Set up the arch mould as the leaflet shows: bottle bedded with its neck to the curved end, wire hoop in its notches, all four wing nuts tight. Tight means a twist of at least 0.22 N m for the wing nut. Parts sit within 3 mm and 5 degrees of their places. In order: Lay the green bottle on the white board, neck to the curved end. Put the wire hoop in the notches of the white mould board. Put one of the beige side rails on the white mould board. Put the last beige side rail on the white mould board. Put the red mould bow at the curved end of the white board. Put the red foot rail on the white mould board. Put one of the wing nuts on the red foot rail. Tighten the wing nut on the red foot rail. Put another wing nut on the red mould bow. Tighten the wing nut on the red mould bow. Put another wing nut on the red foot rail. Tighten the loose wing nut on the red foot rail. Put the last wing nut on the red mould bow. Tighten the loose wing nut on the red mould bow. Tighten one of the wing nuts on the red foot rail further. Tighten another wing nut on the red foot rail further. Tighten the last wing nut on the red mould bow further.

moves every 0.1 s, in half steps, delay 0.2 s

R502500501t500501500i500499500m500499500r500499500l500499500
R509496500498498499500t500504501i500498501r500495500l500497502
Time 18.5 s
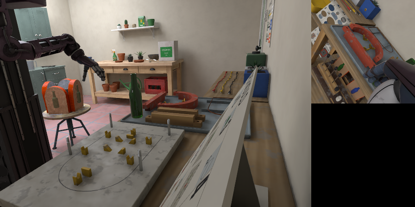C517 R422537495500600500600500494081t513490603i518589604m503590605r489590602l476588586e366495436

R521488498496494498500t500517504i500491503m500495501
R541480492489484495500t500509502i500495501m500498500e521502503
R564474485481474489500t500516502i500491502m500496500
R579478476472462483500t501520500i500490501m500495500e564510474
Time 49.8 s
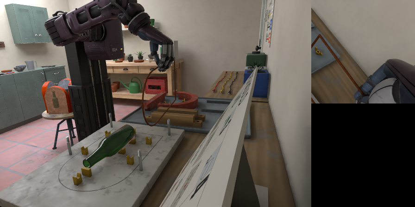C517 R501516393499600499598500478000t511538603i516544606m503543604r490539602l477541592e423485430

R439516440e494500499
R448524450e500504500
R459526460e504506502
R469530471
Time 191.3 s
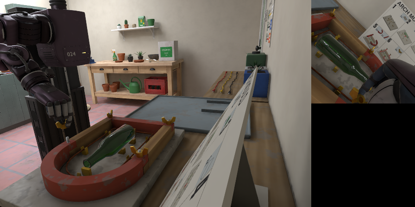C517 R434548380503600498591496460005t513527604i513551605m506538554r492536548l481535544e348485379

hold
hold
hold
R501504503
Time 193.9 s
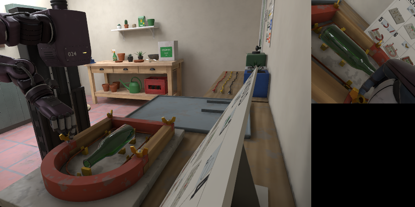C517 R434557380503600500591497458005t513526604i513551605m506538554r492536548l481535544e350488378

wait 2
Rt501508498i501492498
Rt501507498i501494498
Rt501505499i501495499
R497500501t500502500i500498500
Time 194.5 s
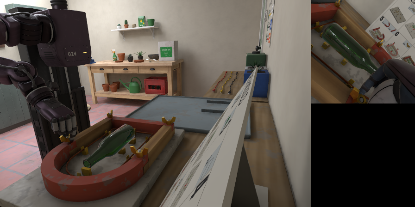C517 R434558380503600500591497459005t513527604i514550605m506538554r492536548l481535544e351488378

R495498502t500499500i500501500
R494498504501500503500t500497500i500503500
R494498504t500494500i500504499
R492498503t500485500i500515499m500500502r500500501l500500501
R492496503499500502500i499516498m500499506r500497503l501498503
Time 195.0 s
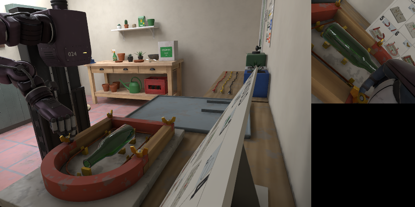C517 R434558380502600500591498459009t513525604i513555606m506538554r492536548l481535544e350488378

R494496504m500499506r500497504l500499503
R496496505i499503500m499499506l501498503
R496498505499500502500i500498501r500500502l501499503
R495498502501500503500r500500502
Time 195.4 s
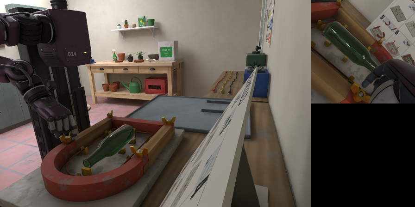C517 R432558380501600500591499458029t513512604i513570604m506537560r492533551l482534546e349487379

R495498498m500500501
R493498490r500500502l500500501
R484500486l500500501
R473500486
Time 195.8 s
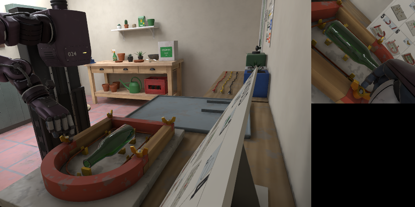C517 R431557380500600500591500458029t513511604i513568605m505536562r492533554l483533549e348487379

R465500495r500501501
R465500511
R470500524
R478500534i500496500
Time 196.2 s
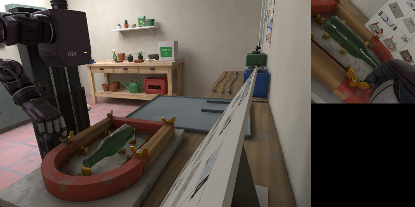C517 R426557378500600500591500459030t513511604i513571605m505536562r492533555l482533550e345484381

R495500540i500495500
R509500539i501494500
R524500535
R534500526i501496500
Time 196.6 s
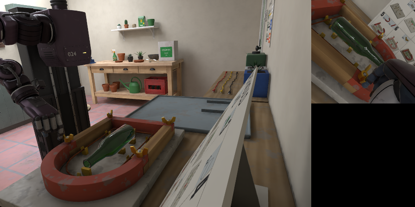C517 R423557384500600500591500458029t513511604i512568605m505536562r492534555l482533550e342483382

R541500512i501499500
R542500495
R536500479i501503500
R525500469i500504500
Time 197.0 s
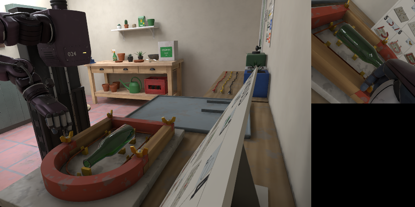C517 R429558387500600500591500458026t513511604i513563605m505536562r492534555l482533550e348487379

R509498465i500506500
R497498463
R482500468i499505500
R469500475i499505500
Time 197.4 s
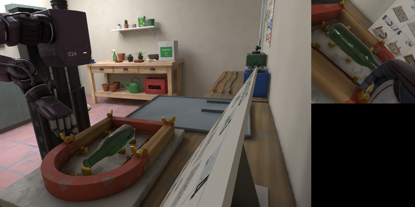C517 R432557382500600501591500459027t513511604i514565605m505536562r492534555l482533550e349488379

R462500492
R460500506i498500500
R466500522i498497501
R477500531i499494501
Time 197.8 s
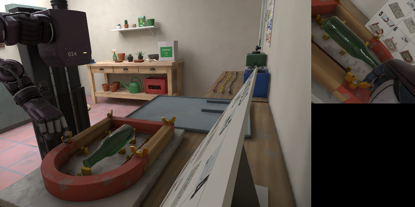C517 R426557378500600500591500459031t513511604i513573605m505536562r492534555l482533550e345485381

R491500540i500492501
R504502541i501491500
R519502537i501492500
R529500528i502493500
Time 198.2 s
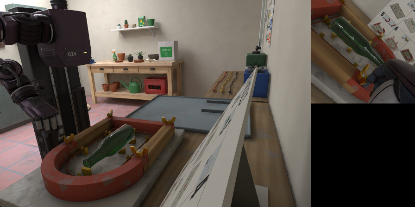C517 R422557383500600500591500458031t513511604i511572606m505536562r492534555l482533550e342482382

R539498515
R541500501
R538500484i501502500
R530500472i501504500
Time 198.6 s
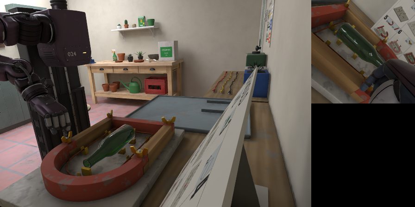C517 R427558387500600500591500458026t513511604i512562606m505536562r492534555l482533550e346486380

R515500465i500506499
R499500462i500507499
R484500467i499506500
R473498473i499505500
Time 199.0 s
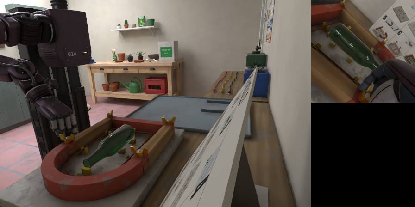C517 R432558382500600501591500459026t513511604i514564605m505536562r492534555l482533550e349488379

R464500486i498503500
R461500500
R464500517
R472500529i499496500
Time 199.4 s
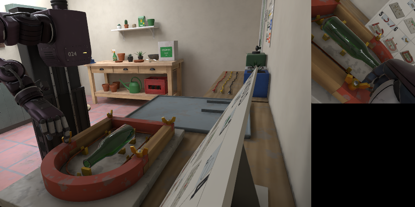C517 R427558378500600500591500459031t513511604i513572605m505536562r492534555l482533550e346485380

R487500538i499494501
R501500542i500493501
R516500538i501492501
R526500531i502492500
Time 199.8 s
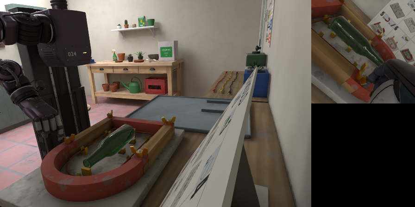C517 R422558383500600500591500458031t513511604i511573605m505536562r492534555l482533550e342482382

R535500520i502493500
R541500507i502497500
R540500489i502500500
R533500475i501503500
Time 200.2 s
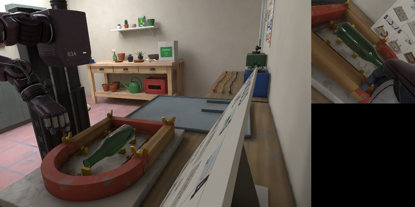C517 R427558387500600500591500458026t513511604i512563605m505536562r492534555l482533550e345485381

R517500466i500505500
R504500462i500506500
R488500464i499507500
R475500472
